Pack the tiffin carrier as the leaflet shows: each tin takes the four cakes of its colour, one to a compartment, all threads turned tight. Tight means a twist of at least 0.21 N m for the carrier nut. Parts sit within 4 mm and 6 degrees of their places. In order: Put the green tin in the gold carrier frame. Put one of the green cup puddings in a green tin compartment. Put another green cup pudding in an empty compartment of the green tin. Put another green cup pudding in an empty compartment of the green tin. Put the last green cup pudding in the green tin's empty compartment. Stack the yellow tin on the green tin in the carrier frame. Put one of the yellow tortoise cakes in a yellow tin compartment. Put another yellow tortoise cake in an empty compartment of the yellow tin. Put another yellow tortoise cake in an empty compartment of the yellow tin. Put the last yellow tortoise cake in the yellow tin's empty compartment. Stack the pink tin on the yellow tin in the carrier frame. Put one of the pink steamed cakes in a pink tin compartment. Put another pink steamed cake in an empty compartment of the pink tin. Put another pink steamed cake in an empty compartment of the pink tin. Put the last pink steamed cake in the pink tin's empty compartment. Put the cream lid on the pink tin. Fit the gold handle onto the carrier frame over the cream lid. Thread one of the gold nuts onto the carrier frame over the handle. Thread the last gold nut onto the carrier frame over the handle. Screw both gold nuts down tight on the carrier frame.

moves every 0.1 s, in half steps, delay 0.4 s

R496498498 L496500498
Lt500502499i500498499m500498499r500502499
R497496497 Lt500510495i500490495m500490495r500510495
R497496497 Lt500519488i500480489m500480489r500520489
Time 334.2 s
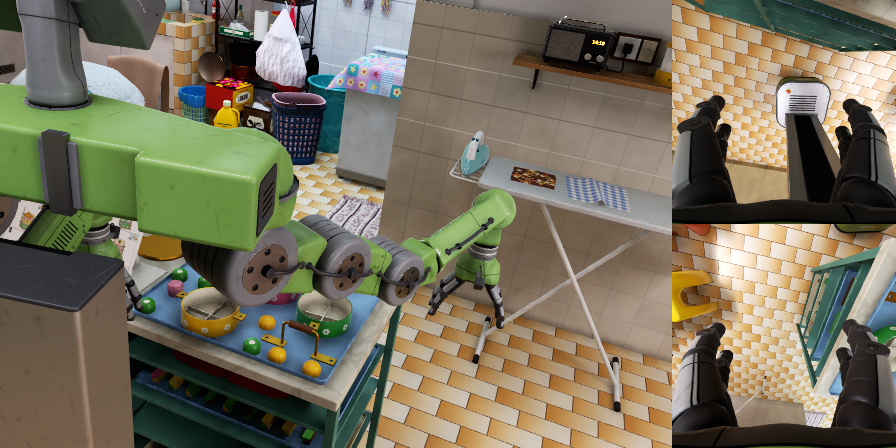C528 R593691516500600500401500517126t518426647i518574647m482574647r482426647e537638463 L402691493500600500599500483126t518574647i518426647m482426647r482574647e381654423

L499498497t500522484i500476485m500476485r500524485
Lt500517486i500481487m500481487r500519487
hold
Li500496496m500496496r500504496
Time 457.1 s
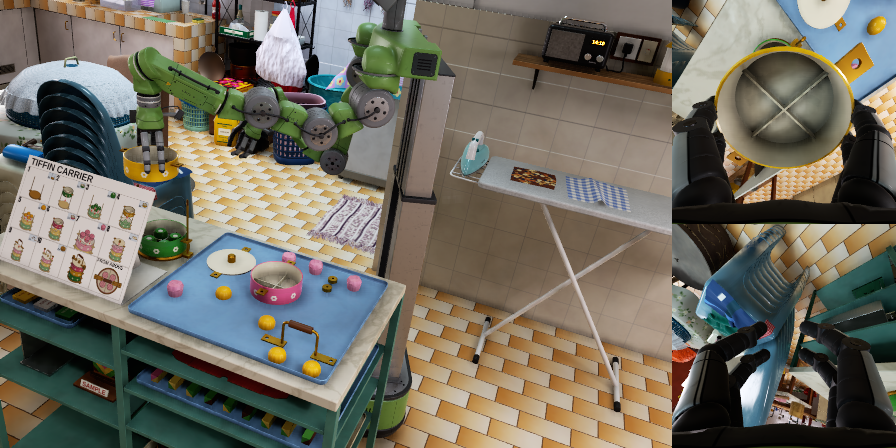C528 R429709772448585508540533414035t518474647i518525646m482525646r482474646e522704758 L391669629500600500539500408126t518576645i518425645m482425646r482575645e463628643

L503506503
hold
hold
hold
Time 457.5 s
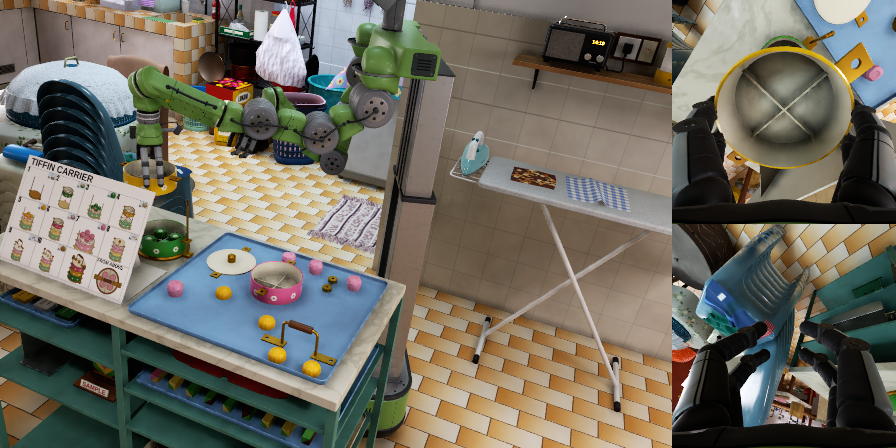C528 R429709772448585508540533414035t518474647i518525646m482525646r482474646e522703758 L388680634500600501539501408126t518575645i518425645m482425646r482575645e463636645

L504498500
hold
hold
Lt500485505i500521506
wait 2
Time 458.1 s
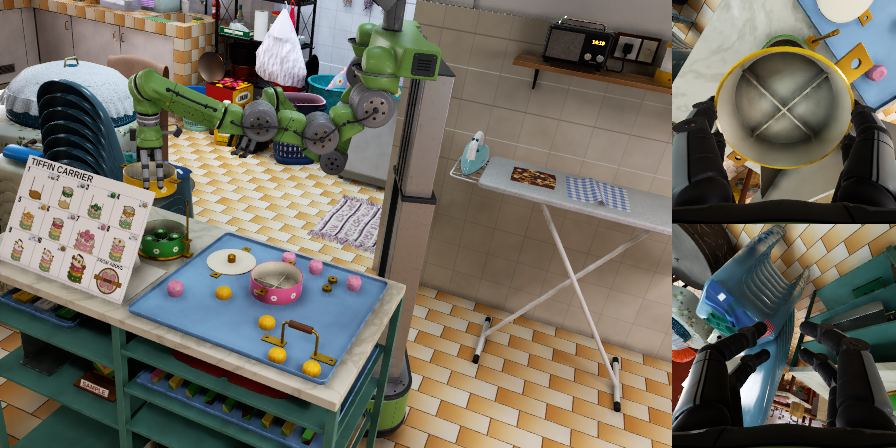C528 R429709772448585508540533414035t518474647i518525646m482525646r482474646e522703758 L388682634499600501539501408126t518575645i518425645m482425646r482575645e463637645

hold
L504496500
L507496499
hold
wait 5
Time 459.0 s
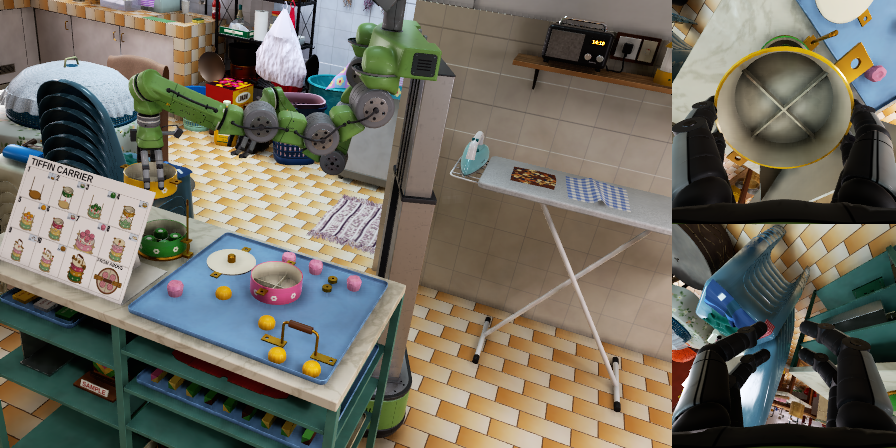C528 R429709772448585508540533414035t518474647i518525646m482525646r482474646e522703758 L389682634500600501539501408126t519575645i518425645m482425645r482574645e464638645

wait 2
L516502507
L527508512
L535524515
L535536515499500497500
L524550511t499485504i501521506m501520505r501476506
L509554504
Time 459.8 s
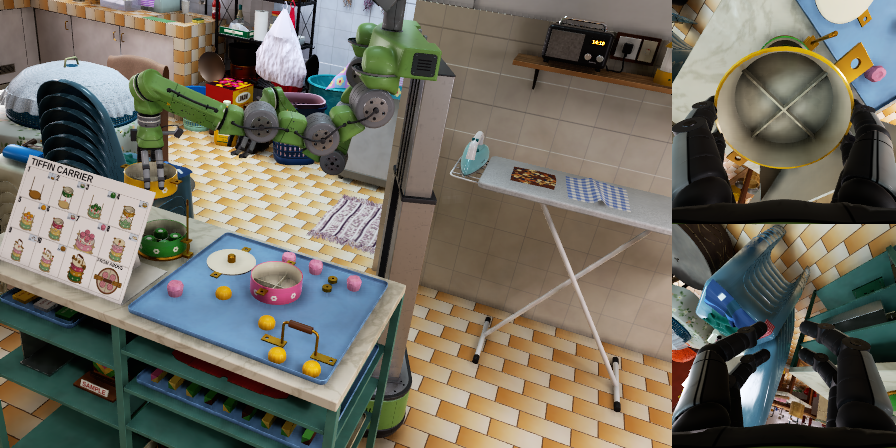C528 R429709772448585508540533414035t518474647i518525646m482525646r482474646e522703758 L389682634499600501539501408126t519575645i518425645m482425645r482574645e464638646

L504552502
L504546500
L504550500
L504558500
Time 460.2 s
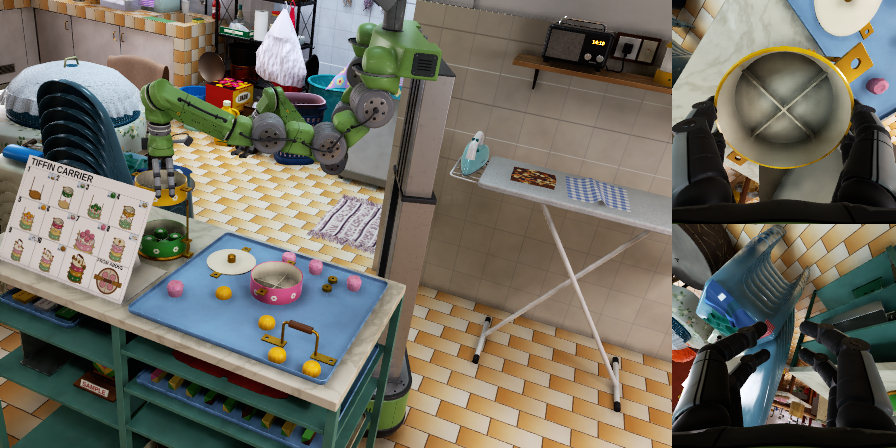C528 R429709772448585508540533414035t518474647i518525646m482525646r482474646e522703758 L395690637500600500539500408126t518575645i518425645m482425645r482574645e469647647

L504564502
L502562501
L502552501
L503536499t500490503i500516505m500516505r500483505
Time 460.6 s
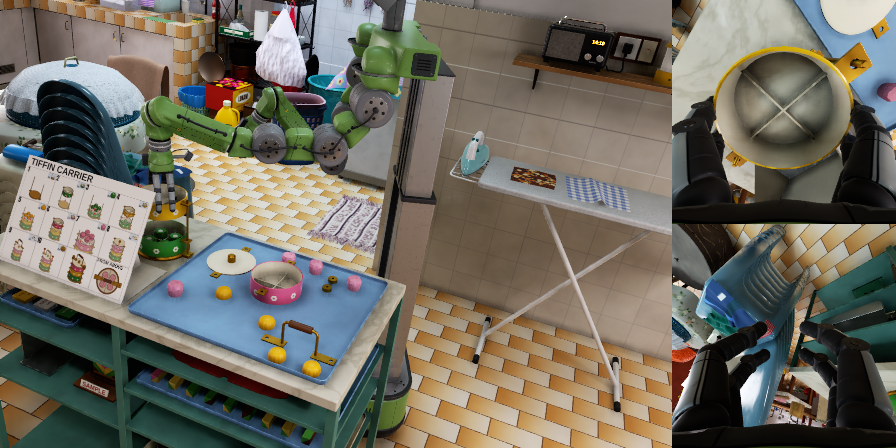C528 R429709772448585508540533414035t518474647i518525646m482525646r482474646e522703758 L395701637501600500539500408126t518574645i518424645m482425645r482574646e470655647

L504518500t500497501i500505502m500505502r500494502
Lt500501500i500500501m500499500r500501500
L504498502t500501500i500499500m500499500
Lt500501500i500499500m500499500r500501500
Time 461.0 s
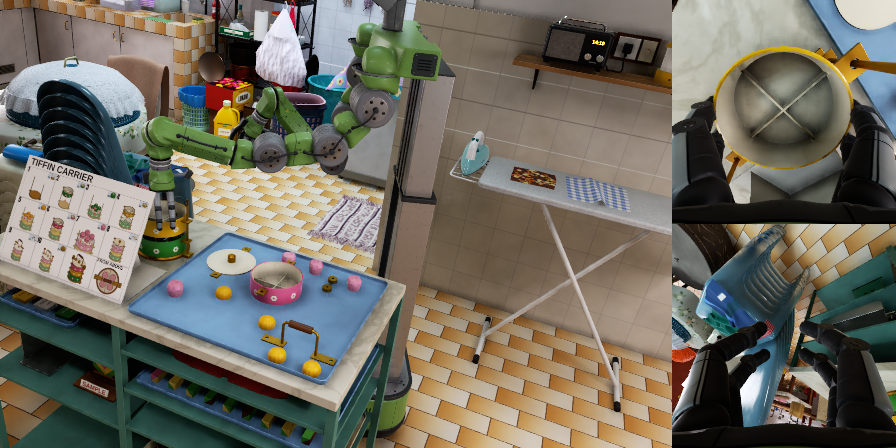C528 R429709772448585508540533414035t518474647i518525646m482525646r482474646e522703758 L395715637501600500539500408126t518574645i518424645m482425645r482574646e471661648

Lt500501500i500499500m500499500r500501500
Lt500504498i500496498m500496498r500504498
Lt500509494i500493495m500492495r500508495
Lt500507496i500495497m500494497
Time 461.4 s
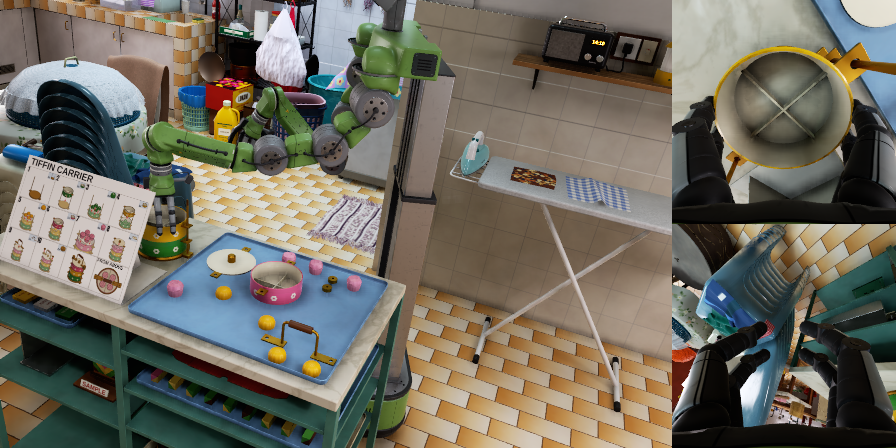C528 R429709772448585508540533414035t518474647i518525646m482525646r482474646e522703758 L396718637500600500539500408126t518577645i518421644m482422644r482577645e472663648

Lt500503498i500498498m500497498r500504497
Lm500501500r500501500
Li500501500m500501500
Lt500499501r500499501
hold
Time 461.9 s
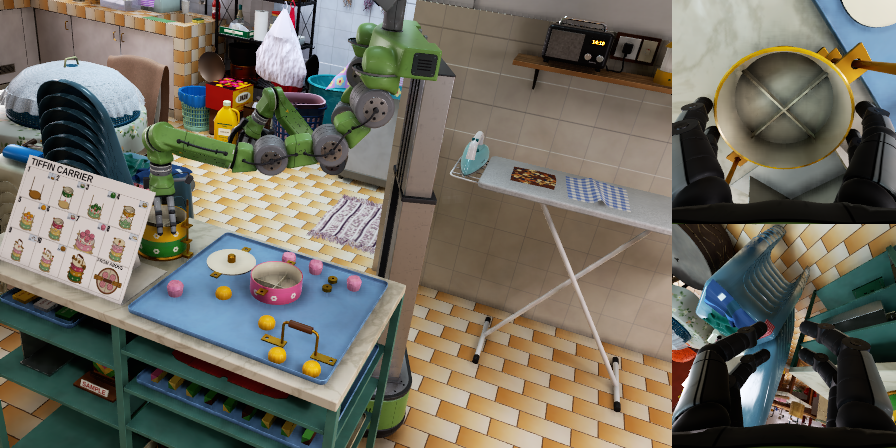C528 R429709772448585508540533414035t518474647i518525646m482525646r482474646e522703758 L396718637500600500539500408126t518585640i518415640m482415640r482584640e472663648

hold
L502484501
L504468500t500497502i500502502m500502502r500495503
L507442494500498500500t500491505i500508505m500508505r500490506
L512418488500496500500t500488505i500512506m500512506r500487505
L522398475500494500500t500489503i500513504m500513504r500486503
L537396462501492498500i500512502m500511502r500489501
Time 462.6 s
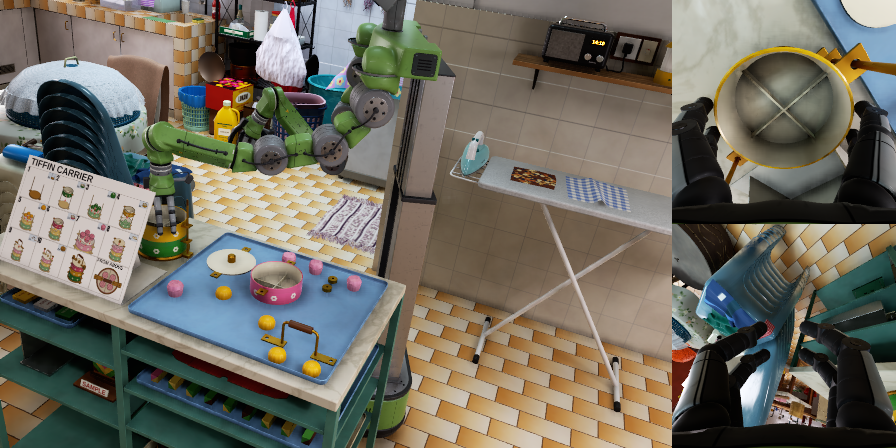C528 R429709772448585508540533414035t518474647i518525646m482525646r482474646e522703758 L395717637500600500539500408126t518584641i518416640m482416640r482584641e472662648

Re497498501 L554410443501488498500i500511500m500511500r500489500e527438473
Re497496501 L565432428502484496500t500498500i500512500m500512500r500488500e540436469
L577460416501480494500t500496500i500512500m500512500r500488500e545460463
Re503496499 L582486407501478494500t500491500i500513500m500513500r500488500e549486463
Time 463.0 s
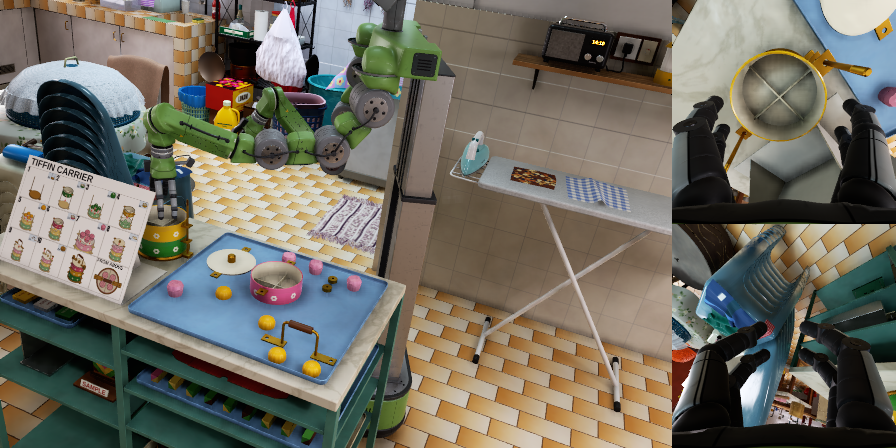C528 R429709772448585508540533414035t518474647i518525646m482525646r482474646e522703758 L398701634500600500541500409126t518572646i518427646m482427646r482570647e472657646

L583508406502478496500t500489500i500513500m500513500r500488500e551500464
Re496504500 L580522408502480496500t500489500i500512500m500512500r500488500e548504465
L575544415502482496500t500490500i500512500m500512500r500488500e542518470
Re493504501 L568566425500482496500t500490500i500512500m500512500r500488500e535542474
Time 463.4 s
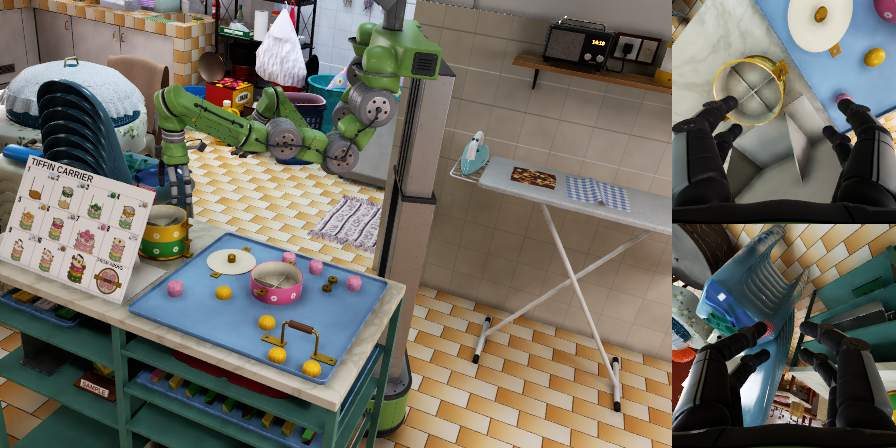C528 R429709772448585508540533414035t518474647i518525646m482525646r482474646e522703758 L410686620501600501551501414109t518567646i518442646m482442646r482556647e481647640

L560580433500484496500t500490500i500505500m500505500r500495500
L556588437501486498500t500490500i500505500m500505500r500495500
L555590439501486498500t500490500i500504500m500504500
L553586445500486500500i500501500m500501500r500499500
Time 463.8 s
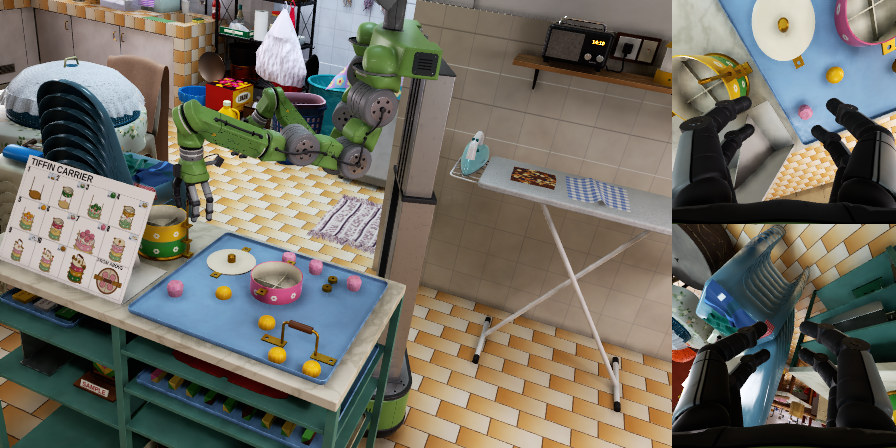C528 R429709772448585508540533414035t518474647i518525646m482525646r482474646e522703758 L427691601502600503563501422080t518553647i518457646m482457646r482541647e492649633

L544570454498488499500i500508499m500508499r500492499
L535556465498492499500i500501500m500501500r500499500
L524536476500494500500t500498500i500502500m500502500r500498500
L517524486500496500500t500491499i500509499m500509499r500492499
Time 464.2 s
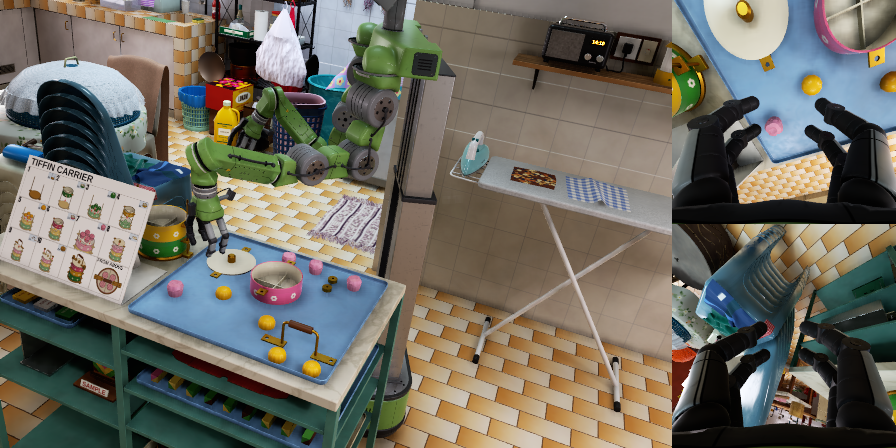C528 R429709772448585508540533414035t518474647i518525646m482525646r482474646e522703758 L439710587504600504572500430059t518540647i518465646m482465646r482534647e499661628

L510512491t500498500i500498500m500499500r500502500
Lt500499500
L503500499
hold
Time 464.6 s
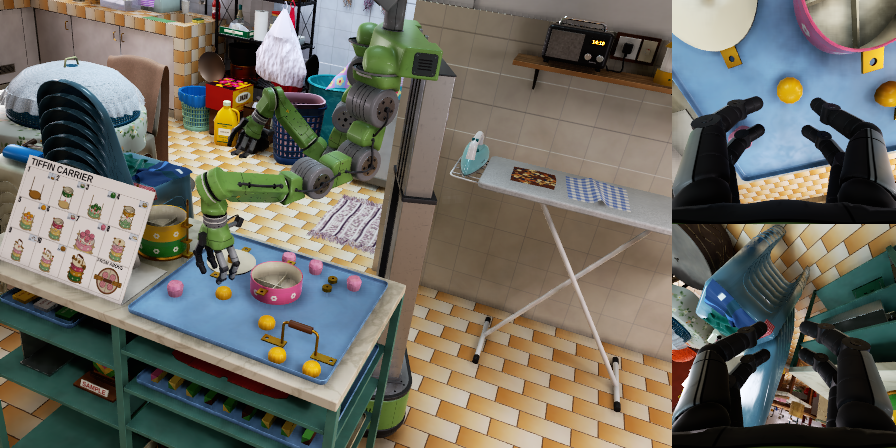C528 R429709772448585508540533414035t518474647i518525646m482525646r482474646e522703758 L446722579504600505576500435052t518536647i518469646m482468646r482531646e502668625

hold
Lr500501500
hold
hold
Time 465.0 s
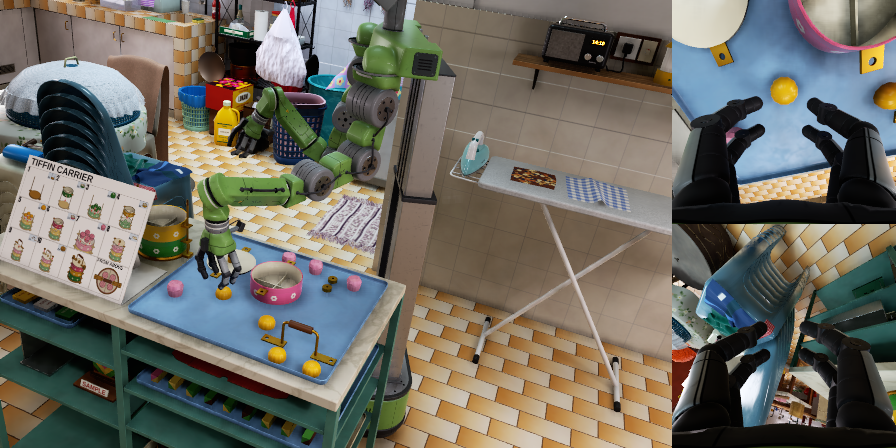C528 R429709772448585508540533414035t518474647i518525646m482525646r482474646e522703758 L447724577504600505577500436049t518533646i518468646m482468646r482532646e503669625

hold
hold
L501498503
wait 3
L502508501
L501520503
L503534503
L503544503
L503540503
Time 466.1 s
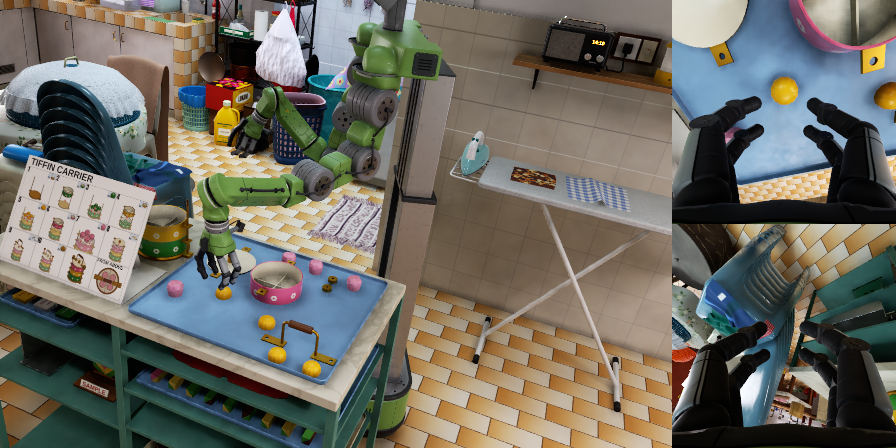C528 R429709772448585508540533414035t518474647i518525646m482525646r482474646e522703758 L447725577504600505577500436050t518533646i518467646m482468646r482533646e503669625

L501526503t500498500i500502500m500502500r500497500
L502514501t500492500i500508500m500508500r500492500
L502506501t500488500i500511500m500511500r500488500
Lt500488500i500511500m500511500r500488500
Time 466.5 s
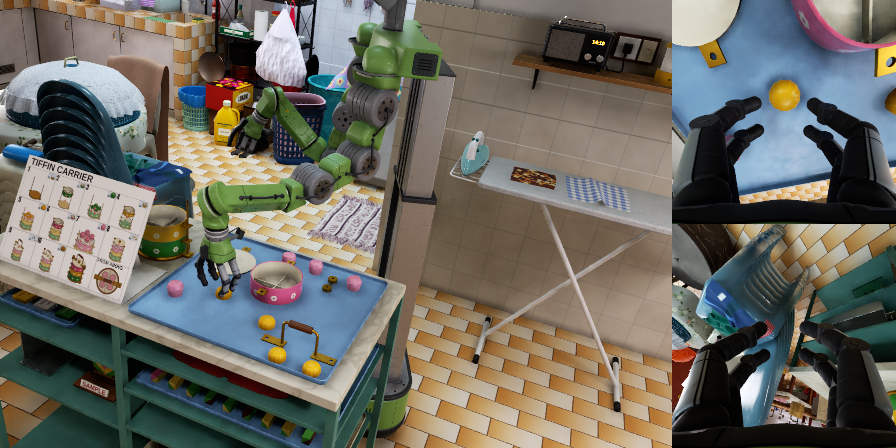C528 R429709772448585508540533414035t518474647i518525646m482525646r482474646e522703758 L447732578504600505577500436050t518533646i518467646m482468646r482533646e503672625

Lt500489500i500511500m500511500r500488500
Lt500498499i500504499m500501499r500499499
Lt500496497i500509497m500503498r500497498
hold
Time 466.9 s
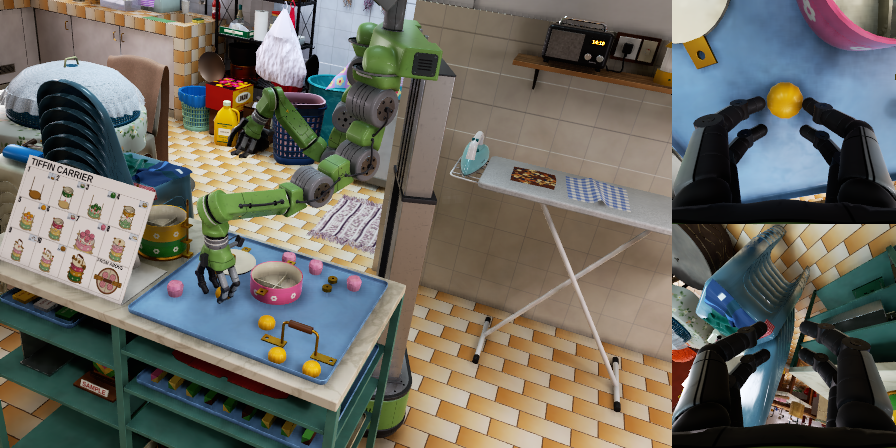C528 R429709772448585508540533414035t518474647i518525646m482525646r482474646e522703758 L447736578504600505577500436036t518525646i518473646m482474646r482526646e503674625

Lt500492498i500511497m500505499r500495499
Li500510498
hold
L502496501
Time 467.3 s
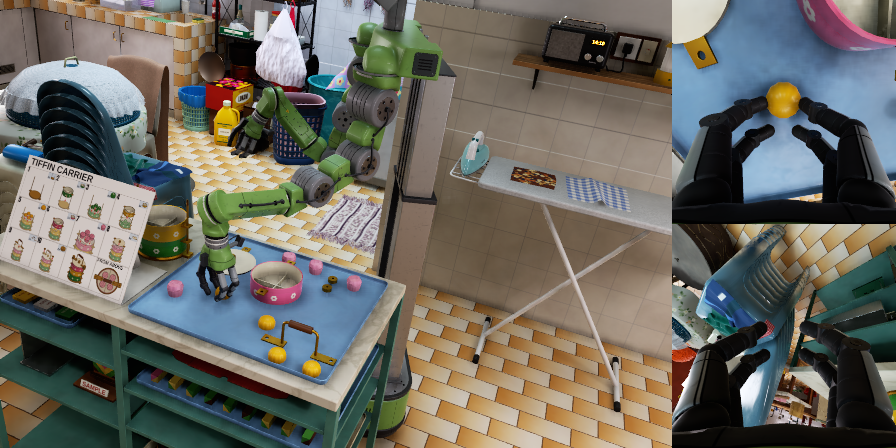C528 R429709772448585508540533414035t518474647i518525646m482525646r482474646e522703758 L447736578504600505577500436032t518523647i518475647m482481645r482518646e503674625

L501486503
L498470505
Re498498499 L491448516500502500500e495474507
L483426529500506500500e489466510
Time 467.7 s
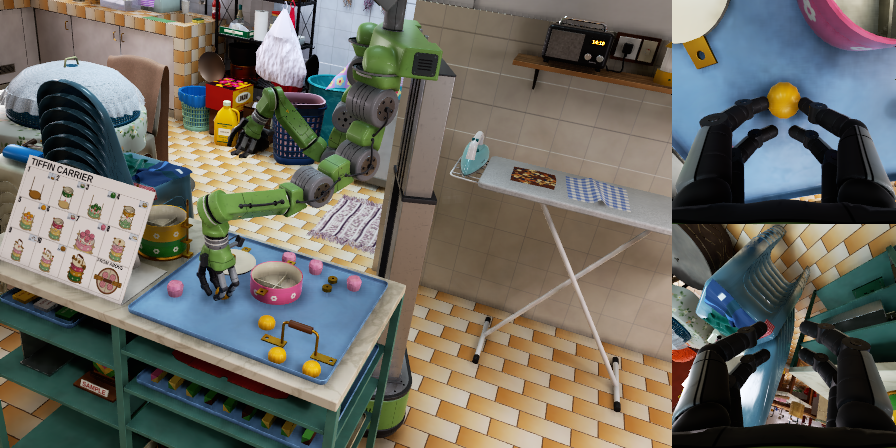C528 R429709772448585508540533414035t518474647i518525646m482525646r482474646e522703758 L447736578504600505577500436030t518522647i518476647m482486644r482513645e503674626

Re503498499 L468416547500510500500e482460516
Re500502500 L453414562500514500500e474454519
L446416572501516498500
L445416576501516498500
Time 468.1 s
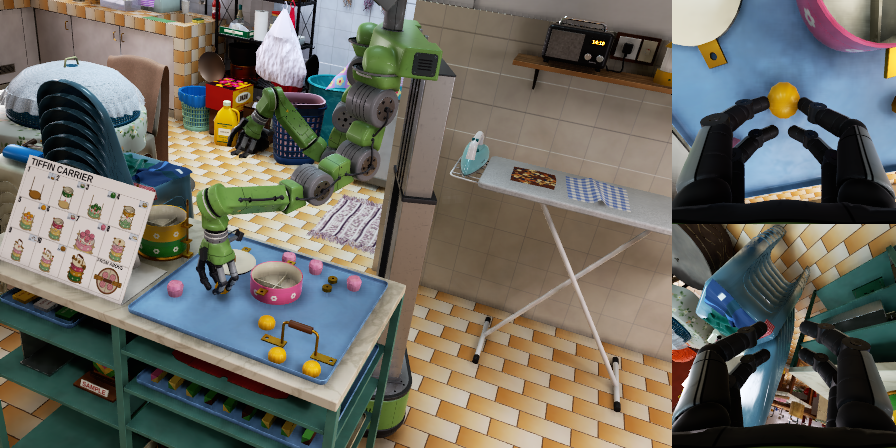C528 R429709772448585509540533414035t518474647i518525646m482525646r482474646e522703758 L446730579504600504576500435029t518522647i518477647m482486644r482513645e503672626

L445418576500516500500
L445418574500516500500
L448418573502516501500
L445420574502518501500
